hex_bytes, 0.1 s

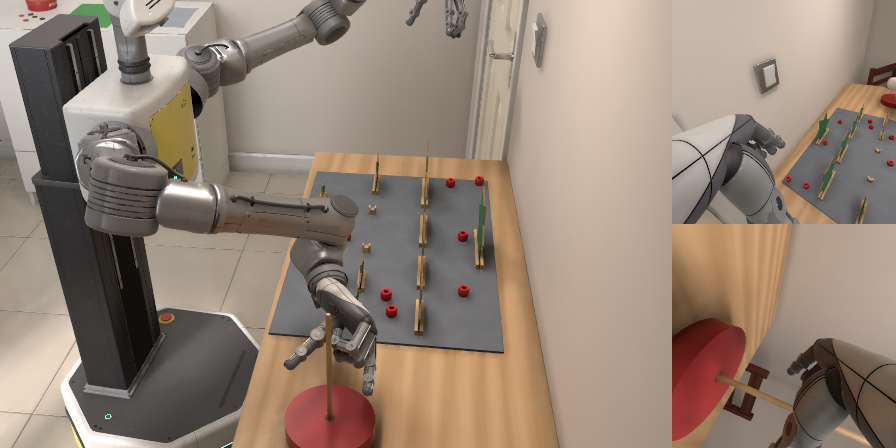R -13 772 765, -39 29 -87, 91 -3 -41, 74, tips 9 -10 133, 16 112 134, 7 48 80, -11 44 71. L 214 543 1655, -28 90 -32, -74 0 67, 104, tips 9 10 133, 25 -112 135, 6 -113 135, -11 -113 131. Base. Camera 893, 0 55 83, 100 1 0

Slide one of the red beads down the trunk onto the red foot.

8178077957FE82680C52E7FC82680C8007BD814800800800800800800800800800800800800000800800800800800800800800800800800800800800800
